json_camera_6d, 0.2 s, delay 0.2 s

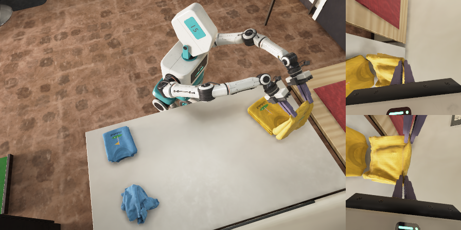R 650 -2 1191, 68 71 14, 26 -5 -97, 6. L 758 -77 1224, 47 88 8, 26 -5 -96, 7. Base. Camera 1344, -7 -49 -87
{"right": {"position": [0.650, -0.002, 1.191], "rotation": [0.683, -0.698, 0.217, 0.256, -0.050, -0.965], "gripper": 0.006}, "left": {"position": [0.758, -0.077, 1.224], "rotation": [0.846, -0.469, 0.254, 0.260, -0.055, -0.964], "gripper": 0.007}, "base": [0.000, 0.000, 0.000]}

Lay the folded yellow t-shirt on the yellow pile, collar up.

{"right": {"position": [0.641, -0.002, 1.221], "rotation": [0.677, -0.703, 0.218, 0.265, -0.043, -0.963], "gripper": 0.004}, "left": {"position": [0.751, -0.079, 1.254], "rotation": [0.842, -0.472, 0.260, 0.270, -0.048, -0.962], "gripper": 0.005}, "base": [0.000, 0.000, 0.000]}
